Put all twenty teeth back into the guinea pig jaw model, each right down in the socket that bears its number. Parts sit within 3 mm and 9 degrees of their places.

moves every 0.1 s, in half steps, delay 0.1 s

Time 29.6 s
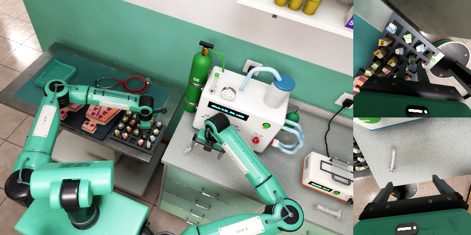C555 R561753386500600499593500464110e612713310 L492792434500600499510499400027e400724429

hold
hold
L496498500
L494498499
L496498500
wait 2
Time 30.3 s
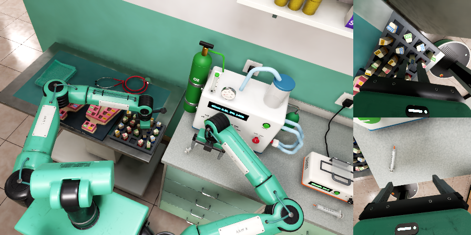C555 R561753386500600499593500464110e612713310 L492792434500600499510499400027e400724429

L498502500502498500500
L498508500502496500500
L498518500
L498526500
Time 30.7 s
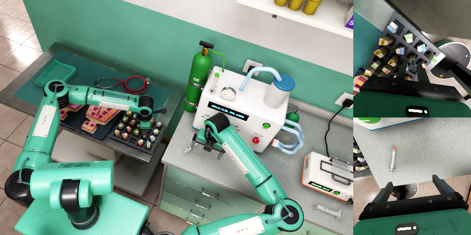C555 R561753386500600499593500464110e612713310 L492793435500600500511500401027e400725429

L498530498
L498528498
L498520500
L498510500
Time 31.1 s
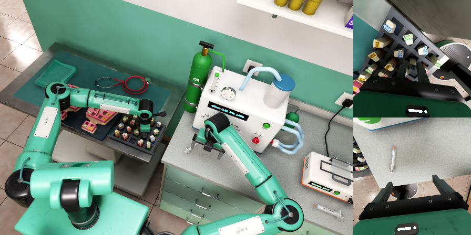C555 R561753386500600499593500464110e612713310 L492800435500600500511500401027e400728429

L498504498
hold
hold
hold
L498498500500500500484
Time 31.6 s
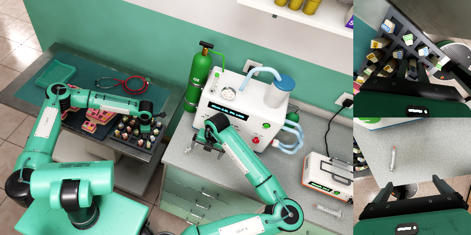C555 R561753386500600499593500464110e612713310 L492801435500600500511500401027e400729429

hold
hold
hold
L498492498
L498484498e502490502
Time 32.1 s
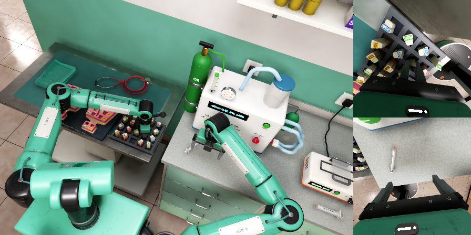C555 R561753386500600499593500464110e612713310 L492801435499600500511500401015e400729429

L494464499500496498500e496478500
L486438502500492500500e488466499
L467432507500480500500
L444444512500464500500
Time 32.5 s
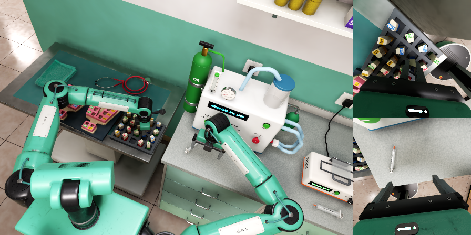C555 R561753386500600499593500464110e612713310 L490793435500600500514500401015e399724429

L415466519500446500500
L391484524500428500500
L376496529500418500500e394496479
L374498529500416502500e391492470
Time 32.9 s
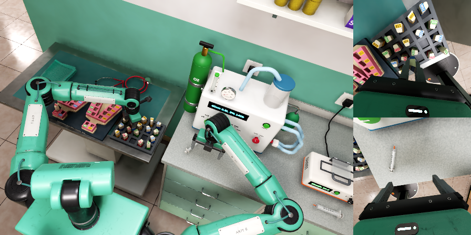C555 R560753386500600499593500464110e612713310 L470785440500600501558500419015e375720426

L372498529500414502500e395500465
L372500529500414502500e394504456
L372500531500414500500e399506451
L372498529500414500500e407510448
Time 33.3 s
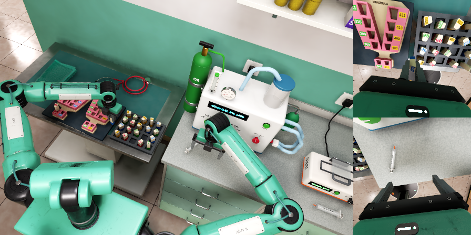C555 R560753386500600499593500464110e612713310 L442785447500600500596500472015e351721416

L372496529500414502500e419504447
L372498529500414502500
L372498531500414502500
L372498531500414502500
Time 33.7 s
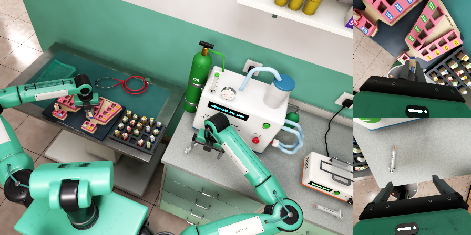C555 R560753386500600499593500464110e612713310 L414785453500600500593500536015e333722403

L378498529502418500500
L387498526502424500500e455504451
L408500518500436502500
L434506513500454502500
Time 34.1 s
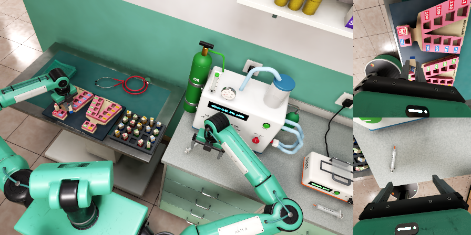C555 R560753386500600499593500464110e612713310 L390785459501600500561500580015e324724394

L461510508500472502500
L481512504500488500500
L494512499502496500500
L500508498
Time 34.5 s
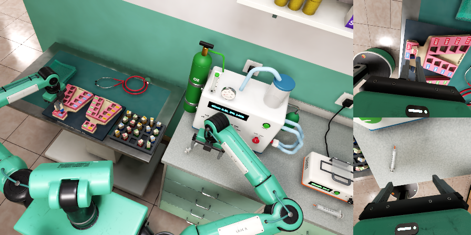C555 R560753386500600499593500464110e612713311 L380788462500600499540500592015e321725390

L502502498
L500500498
hold
hold
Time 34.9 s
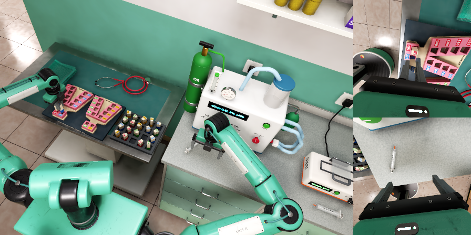C555 R560753386500600499593500464110e612713311 L380789462500600500539500592015e321726390

hold
hold
hold
L504496498
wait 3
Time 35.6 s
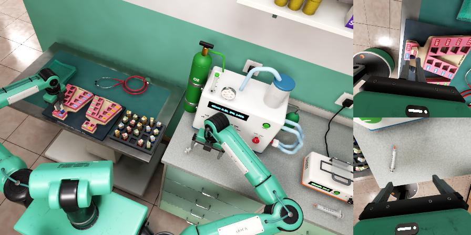C555 R560753386500600499593500464110e612713311 L380789462500600500539500592015e321725390

L500500498
L502504498500502498500
L502508500
L502508500
L500508498
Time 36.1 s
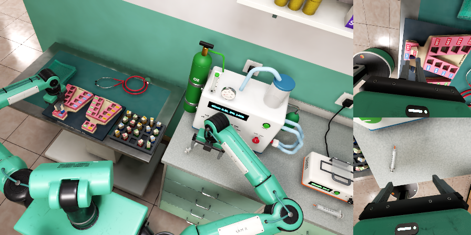C555 R560753386500600499593500464110e612713311 L380791462501600500540499592015e321726390

L500508496
L500508496
L502510498
L502514498
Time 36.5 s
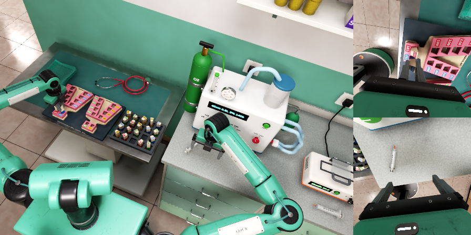C555 R560753386500600499593500464110e612713311 L380792462500600501540499592015e321726390

L502512498
L502512498
L502512498
L502512498
